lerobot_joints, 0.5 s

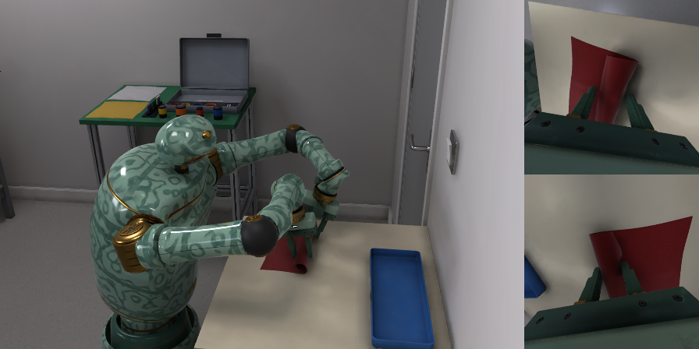R joints 124 5 -96 101 -119 99 151, 493 51 26, 19 2 -98, -98 -8 -19, 35. L joints 119 40 -95 102 157 -120 19, 487 171 32, -35 -3 -94, 93 8 -35, 53. Torso joints 134. Base. Camera 742 -1263 933, -24 87 -44, 97 25 -3
{"right_j1.pos": 123.8, "right_j2.pos": 5.1, "right_j3.pos": -96.2, "right_j4.pos": 101.2, "right_j5.pos": -119.0, "right_j6.pos": 99.2, "right_j7.pos": 150.6, "right_grip.pos": 31, "left_j1.pos": 119.1, "left_j2.pos": 39.5, "left_j3.pos": -95.2, "left_j4.pos": 101.8, "left_j5.pos": 156.7, "left_j6.pos": -119.7, "left_j7.pos": 18.7, "left_grip.pos": 48, "t1.pos": 134.3, "forward.pos": 0.0, "left.pos": 0.0, "turn_left.pos": 0.0}

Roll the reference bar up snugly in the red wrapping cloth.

{"right_j1.pos": 124.7, "right_j2.pos": 5.1, "right_j3.pos": -97.4, "right_j4.pos": 105.5, "right_j5.pos": -124.2, "right_j6.pos": 98.0, "right_j7.pos": 156.1, "right_grip.pos": 26, "left_j1.pos": 117.9, "left_j2.pos": 38.0, "left_j3.pos": -96.9, "left_j4.pos": 97.7, "left_j5.pos": 161.3, "left_j6.pos": -121.7, "left_j7.pos": 17.3, "left_grip.pos": 48, "t1.pos": 134.1, "forward.pos": 0.2, "left.pos": -0.1, "turn_left.pos": 0.0}
